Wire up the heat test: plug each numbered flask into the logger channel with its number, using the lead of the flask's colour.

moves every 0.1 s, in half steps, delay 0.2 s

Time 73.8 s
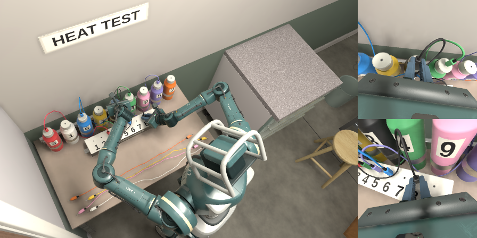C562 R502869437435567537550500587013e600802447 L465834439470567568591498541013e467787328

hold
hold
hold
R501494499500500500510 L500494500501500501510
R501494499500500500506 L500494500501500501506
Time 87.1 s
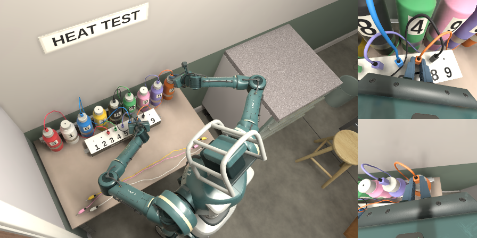C562 R537833485452567557576500565013e637781447 L495870431486567572598498521013e471811326

hold
hold
R500494500501500501510 L501492499503500500510
R500494500501500501506 L501492499503500500506
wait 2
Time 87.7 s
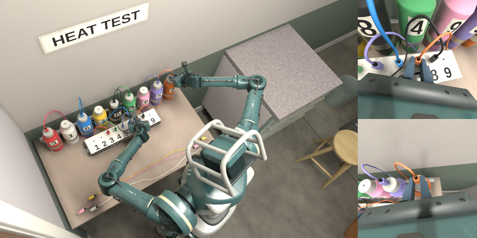C562 R537832485452567557576500565018e637780447 L495868432486567573598498521018e472811326

hold
hold
hold
hold
R512488486499500499500 L503486483497498503500
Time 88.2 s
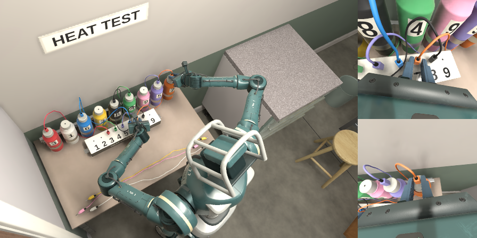C562 R537832485452567557576500565019e638780447 L495868431486567573598498521019e471811326

R526472467496498496500 L505464465493498504500
R544460439490494490500 L502434445487498501500
R558462419483488483500 L497416431480498497500e464426468
R562478409476480478500 L489410422473502492500e463412458
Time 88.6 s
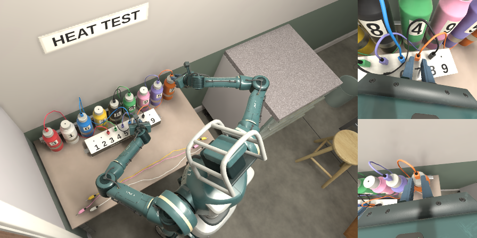C562 R541828480453569555576500566019e641780446 L496863426484569571598500522019e470809324

R560496409472476474500 L482414418468510492500e467408448
R552512419472476468500 L469428413463520494500
R548524429474474467500 L459444406462526495500
R542532437475474466500 L454468403463534497500
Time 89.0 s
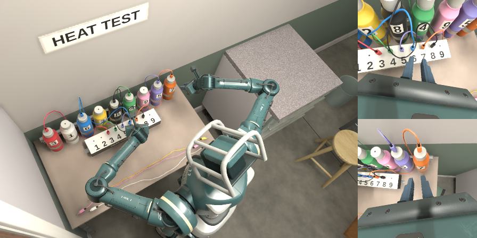C562 R554824462459584536566500576019e651779441 L493845409490582556598501517019e462792315

R539536443477474464500 L454486406468538498500
R535540447478474463500 L454504409469538499500
R533544451478474463500e469488514 L453516411469540502500
R532546455482474464500 L455524416469540505500e498494460
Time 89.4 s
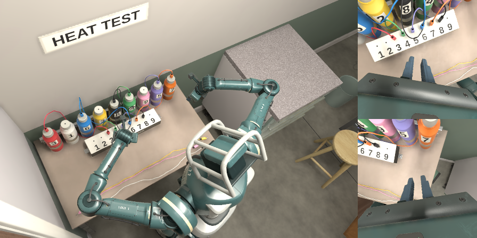C562 R563831449478596514550499587019e651779441 L483839389502593536600501492019e458782300

R530546457485474464500 L456528420469538508500
R529550455487472463500 L459532423469536511500
R528554457488472462500 L460538422469536514500
R528554457491470462500 L460540424470536515500
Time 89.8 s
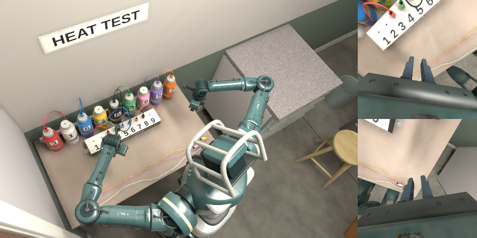C562 R570841439503600500532499595019e644777444 L474844372505599513593500464019e458781291

R528556457495470463500 L463542427470536518500
R526558455496470465500 L464544429470534521500e500500492
R526560455498470463500 L466546430470532524500e500500494
R528560454501470463500e404522507 L466546433470530526500e497506497
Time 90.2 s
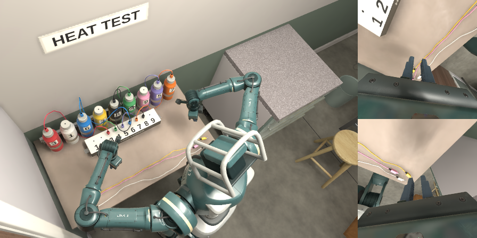C562 R576853430531595498510499600019e631777449 L466853356493599491580500440019e458783288

R528562454502470465500e398528501 L466548433471528528500e500510503
R526558455502474468500 L467550434473526532500
R525550459503478472500 L469550439474522533500
R519540468503484480500 L473546446477518531500
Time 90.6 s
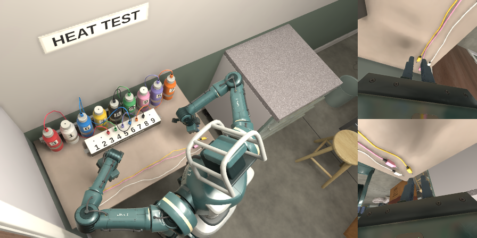C562 R582866420555583508487499599019e610782450 L458863341471592475565500424019e458784287

R515530475503490486500 L480540456481512527500
R509516486 L486530469484506521500
L489520480488502517500
R500500500500500500500 L493510490
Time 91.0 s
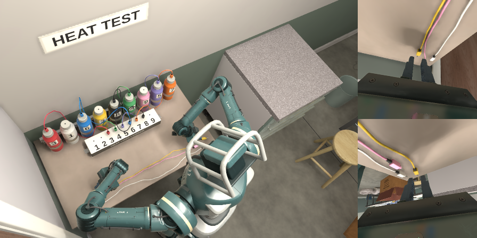C562 R586873413565574516476499597019e596791448 L453872330449579466556500417019e458788289

L499504496
L500502497500500500500
L500500500
R501502501 L497502500
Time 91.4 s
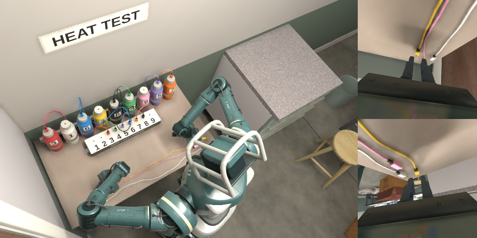C562 R586874413565574516476499597019e595791448 L452874328444574463555500417019e458790291

R515510505499498501500 L486510491
R531520509 L475520483
R538526508 L471528478
R532530508500498500500e528520503 L473530481499500501500e502522479
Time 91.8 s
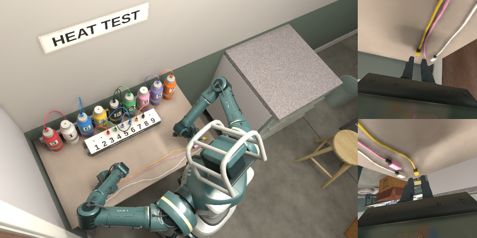C562 R588875414565575517476500597019e597792448 L450876327444574463555500417019e458791291

R523530506e523528500 L482530487e503526486
R508526503e513526499 L493526496500500500500
R501520501 L499522501
R500514500 L499516501
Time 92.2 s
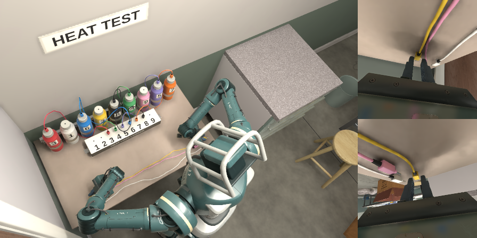C562 R594881415564575517475500597019e602796449 L445882323444574463555500417019e458795287

R500508500
hold
R500506500
hold
R500506500500500500481 L500510500501500499481
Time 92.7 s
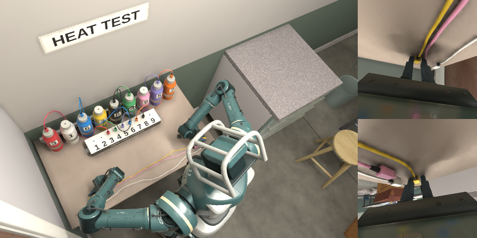C562 R594883415565574517475500597019e602798448 L445884323444573462555500417019e459796288

hold
hold
hold
hold
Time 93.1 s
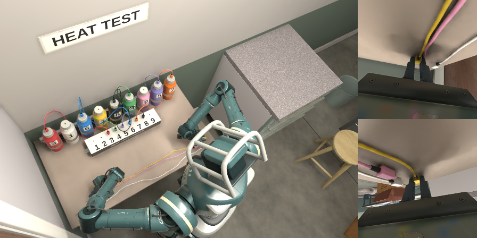C562 R594883415565574517475500597013e602798448 L446884323444573461556499417013e459796288

hold
R494484500498502507500 L500488508509496494500
R487460501497506514500 L500462514512488489500
R472428505495512521500 L495426521514476483500
R460408511492516527500 L491402528519466479500
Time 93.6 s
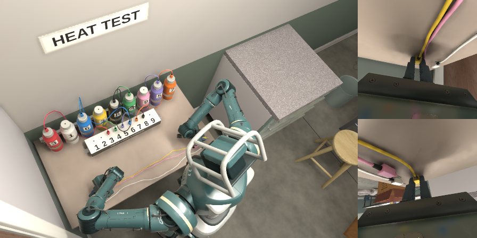C562 R593881415563576516476500597013e603798449 L446882324447576463557500418013e459796287

R450406520494516531500 L482402536523462478500
R444412526495516530500 L474412542524460476500
R439420529497518528500 L467420546524460479500
R434426533498518530500e534460495 L464426549526462483500e498470510
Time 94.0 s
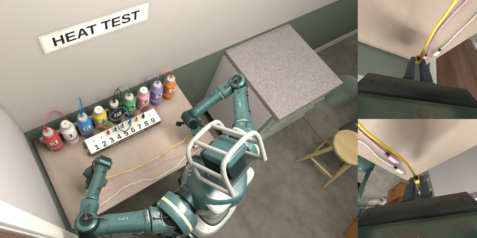C562 R584863418547588507486500599013e616786451 L443863331468588464576501435013e458787281

R433432537499518531500 L461432552529462486500
R430432540499518531500 L458434554530460488500
R429436538499516531500 L457440556528462489500
R424440540502516531500 L455444557530462491500
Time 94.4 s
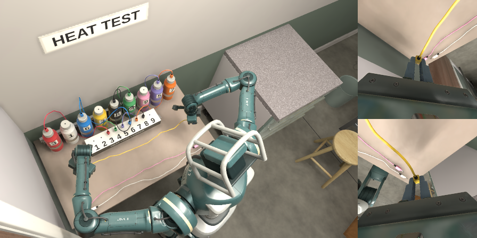C562 R570847426527596500500500600013e624778450 L434847341489596476591500460013e458782282

R423444541504518533500 L455446560533462494500
R420444541504518533500e496484499 L455450560533462496500
R416446540505516534500e487482498 L456454564533464499500
R412450541508516534500e483484500 L456456567535464502500
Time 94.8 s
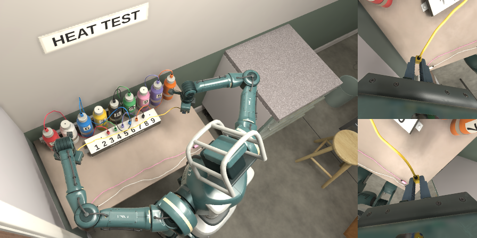C562 R554834434504600499513500599013e626774449 L425835354500600497599500487013e458780288

R406454538508516534500e476488501 L456462570537464503500
R400454535508516537500e467490501 L462466573538466505500
R392460526511516537500 L470476576537466506500
R384464518512516538500 L482480579538468511500
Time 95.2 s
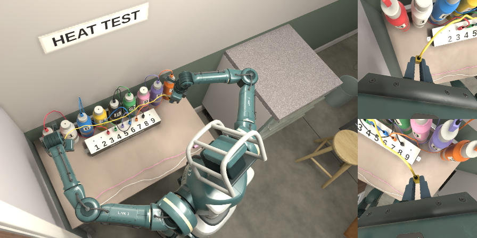C562 R535823442479598505524500597013e622771449 L415826369497598522599500514013e458779293

R375472503512514536500 L499490576535470513500e499504496
R372476488514512534500 L519498571532474513500e500502486
R372484471512510533500e413494487 L538506563529478513500
R376490458511508528500e410496481 L554514553527482513500
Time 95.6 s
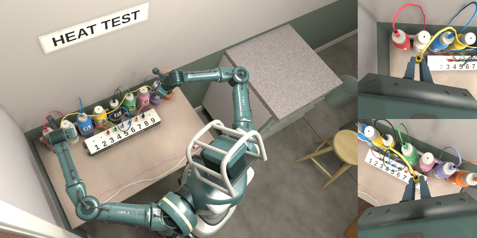C562 R509816445456588516535500594013e610770449 L413822385482588544593501537013e458780295

R379496447511506526500e403500474 L570522546525486512500
R385502441510504521500e400506466 L577530534521488510500
R389508437508504517500e402510459 L589538523517490509500
R394514436507504516500e399516450 L595550512514492509500
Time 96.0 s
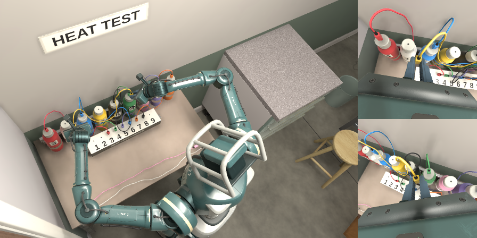C562 R483814436440576526540500592013e591769445 L426826396468576557588501548013e458781292

R406522440507502513500e413520450 L593568496511494506500
R422530451506500509500e427524453 L585582485508498503500e500556492
R441536468e446524461 L565598481506498503500e504566493
R452536485501500501500 L544608488e507566504
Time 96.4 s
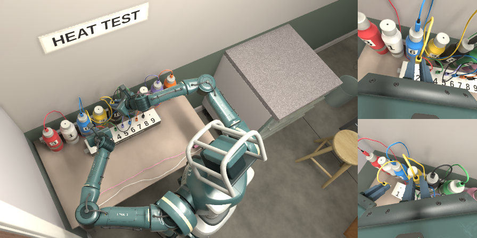C562 R462816423433568530542500591013e570771435 L446838397461569562585501553013e458786290

R455532508 L515598510501500501500e508554523
R453526526501500501500 L490576530e508540534
R457518533 L478544538e505518540
R466510528 L478520535e504508535
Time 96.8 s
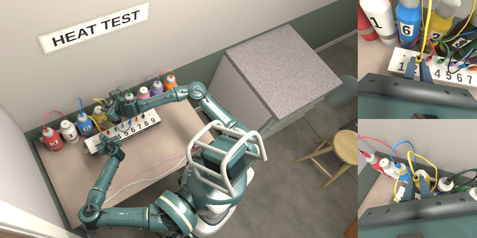C562 R451823422433567531542500591013e560777427 L453859397460567563585500553013e459799291

R481504515 L485504522
hold
R500500500
hold
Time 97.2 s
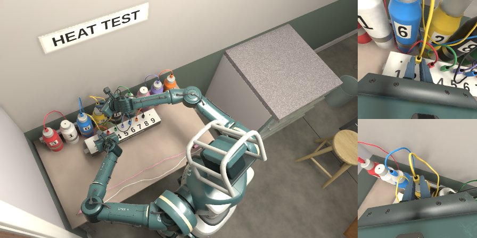C562 R445825427433567531542500591013e556780423 L450863403460567563585500553013e460802298

L499502499
R499506499 L499508499501500499500
R497514497 L500514497503500497500
R497516497 L500516497
R500516500 L500516500
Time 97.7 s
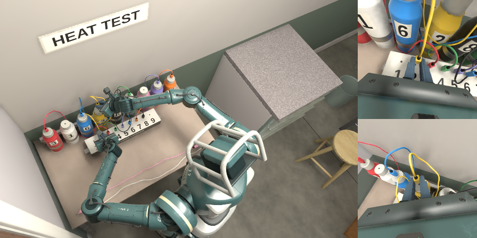C562 R445826426432567531542500591013e556781423 L450864403461567563585500553013e460803298

R501514501 L501516501
R501512501 L500516500
R500512500 L500514497
R500516500
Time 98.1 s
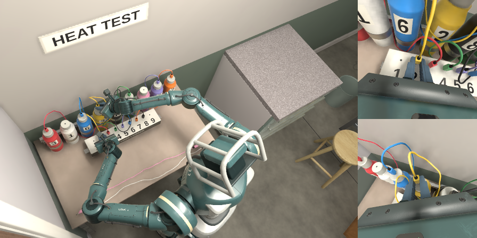C562 R445829426432567531542500591013e555783422 L450867403461566564585499553013e461805298

R500516500
hold
R500512500
hold
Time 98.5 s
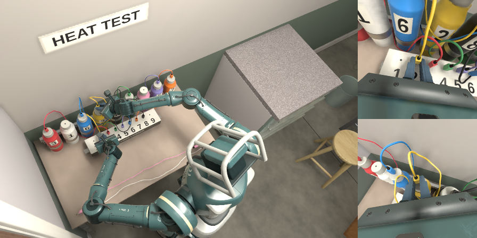C562 R445830426432566532542500591013e555784423 L450867402461565564585499553013e461806297

R500514500 L500514500
R500526500497500494500 L500528500496500496500
R499542501494500491500 L500542500492500494500
R497556500495500489500 L500552500492500494500
R499560501 L500560500492500494500
R497564500495500489500 L499564499
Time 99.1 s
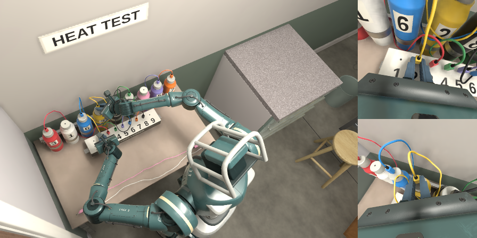C562 R444832426432566531542500591013e555785422 L450869403461566564585499553013e461806298

R497564500
L499562501489500491500
R499552501 L500556500
R500530500494500491500e500498500 L500530500494500494500e500496506
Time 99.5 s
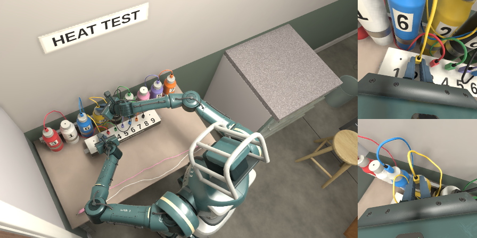C562 R444833426432566532542500591013e554786421 L450869402460566564585499553013e461807298

R500506500497500497500e504488507 L500506497499502496500
R500498500499500499500e504492504 L501498499
R500494500e500494500 L501496499499500499500
L501494499
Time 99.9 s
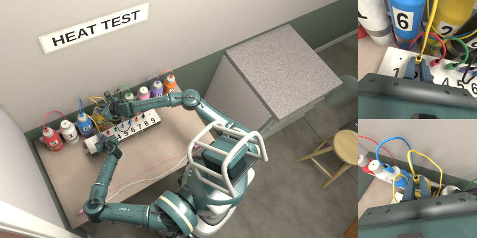C562 R444833426432566531542500591013e555785422 L450870403461566564585499553013e461806298

hold
hold
R500494500501500501510 L501494499500500500510
R501494499501500501506 L501494499501500501506
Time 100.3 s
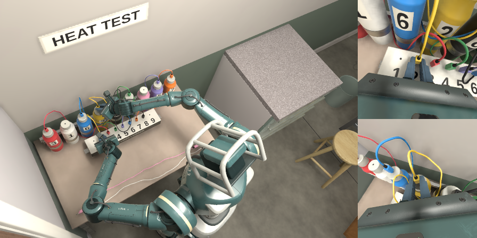C562 R444833426433567531542500591013e555784422 L450870403461567563585498553013e461806298

hold
hold
hold
hold
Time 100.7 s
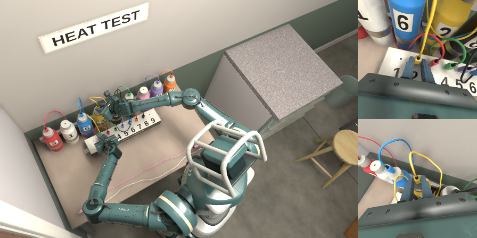C562 R445832426432567531542500591019e555784422 L450869402461566564585499553019e461805298

R500502500
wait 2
R517486492499500499500 L509484486497500500500
R537472481497498494500 L516462468493500498500
R566462464495494489500 L519432448486502494500
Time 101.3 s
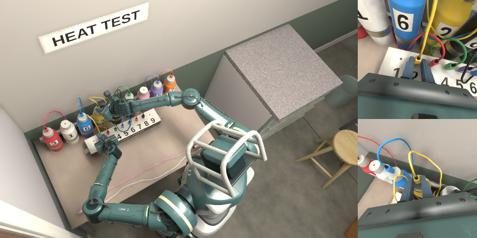C562 R445832426432567531542500591019e555784422 L450869402461567564585499553019e461806298

R589462451490492481500e549450542 L520410434482508490500
R606476445488488470500 L511402425475516485500
R614492443487484463500 L501408421469526485500
R615510450485480459500 L493430421468536487500
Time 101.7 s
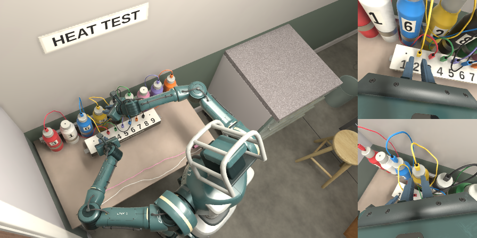C562 R457825419437573526539500592019e563776430 L453856392465573559586500551019e458796289

R614522460487480457500e538488525 L489452422471542487500
R611530468488480456500e534492520 L487474426473544490500
R609536472489480455500e528500517 L487490426475546494500
R609542478491478453500e524508516 L487504426475548497500
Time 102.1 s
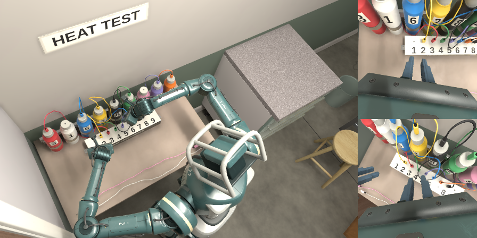C562 R481826409457589512527500596019e572772436 L452841376485587547595501530019e459783275

R609546484492478455500e518512513 L486512430473546498500
R609550486494478456500e518516513 L487520432473544501500
R611554488497476456500e517516512 L487526432470542504500
R610554491499474456500e511518509 L487532432470540507500
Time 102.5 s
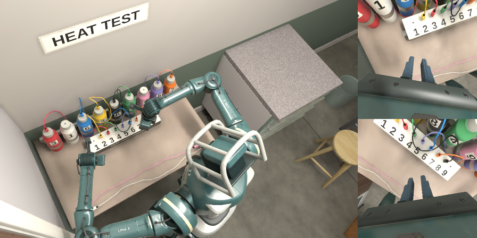C562 R504834405486599502512500599019e578773440 L449840360501595532600500496019e461782269

R610556491501472458500e506522506 L488536433467540509500
R612560489502472459500e506522506 L490540435466538514500
R612562489505470462500 L490542438464536515500
R610562491506468463500 L491542439464534518500
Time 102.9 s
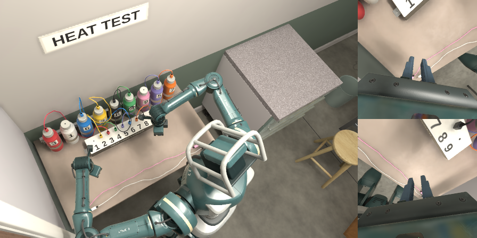C562 R528845403517599502493500600019e581776442 L447847346503599510594500466019e461782267

R609560492509468466500 L491544439466532522500e499502504
R608562491510470468500 L491548439466530525500e499500504
R603564489512470469500 L493550440466528528500
R589558492512472472500 L491552442467526529500
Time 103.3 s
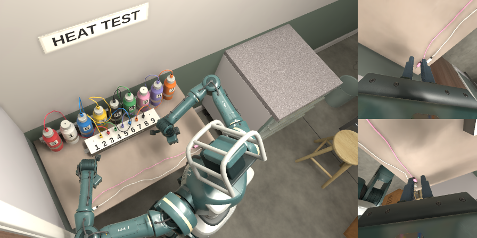C562 R551858401541590513470500595019e581782442 L445856332490598486582500443019e461783268

R572548494512476478500 L491550442468522531500
R554540495510484482500 L494548448470518529500
R537530495507490487500 L494542456475512526500
R518516499503494494500 L495532466481508521500
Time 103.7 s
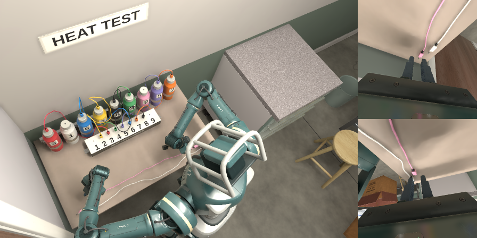C562 R571870399553579530451500587019e576791440 L443867320465588467569500428019e461786270

R506504500 L496522476487504515500
L499512487
hold
L499500499500500500500
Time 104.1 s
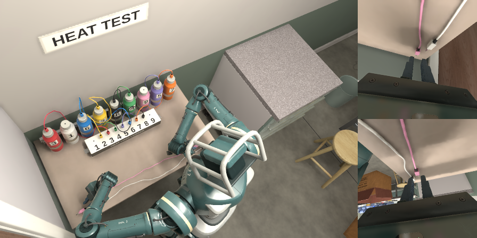C562 R576874399556575536446500584019e573795438 L442874312449575458564500423019e460790274

hold
R501502501 L497502500
R513510507501502499500 L487512493
R525518515e513502507 L476522484e505516485
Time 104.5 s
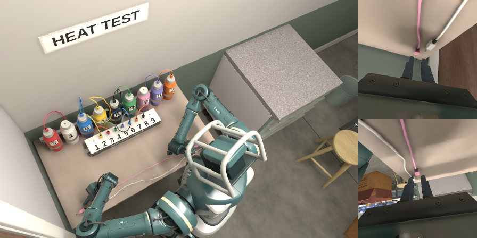C562 R576874398556575535447500585019e573795438 L442875311449575457564500423019e460790274

R529524519501504499500 L472528480499502501500e506520480
R525526517 L473530481e504518490
R515528510 L483528488e500508503
R507524504 L493526496
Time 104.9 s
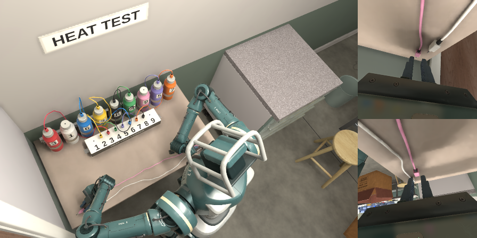C562 R580878401557574535448500585019e576796439 L438879308448574457563500423019e460793272

R501520501 L499520499
R500514500 L500516500
R500508500
hold
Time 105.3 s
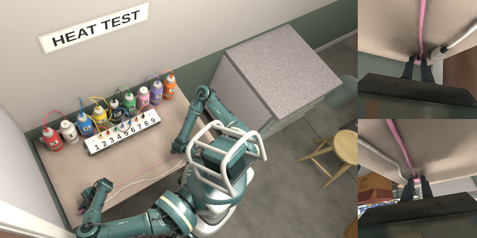C562 R582883403558574535449500586019e577799439 L435884307448574457563500423019e460795273

hold
R500506500499500501481 L501508501501500499481
hold
hold
hold
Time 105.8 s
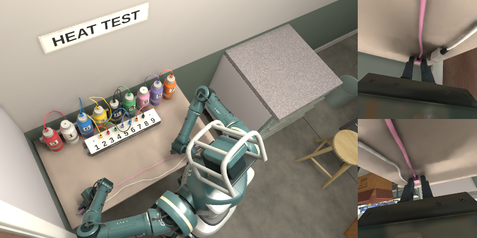C562 R582883403558574535448500586019e577799439 L436884307448573457564500423016e460795273

hold
hold
R496486501497504506500 L500486508506498494500
R490460504494510511500 L504460516512494489500
R481428512490518518500 L507424527516486485500
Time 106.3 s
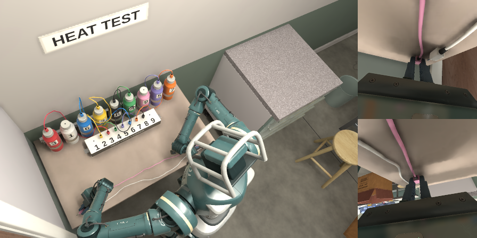C562 R582883402558574535448500586013e577799439 L436884306448573456564500423013e460795273

R474408522488524525500 L506402544520482481500
R468402539487526529500 L500400561523478478500
R465406550487528532500 L497404572524476476500
R464412560489530535500e626436515 L494410583527476476500e495466527
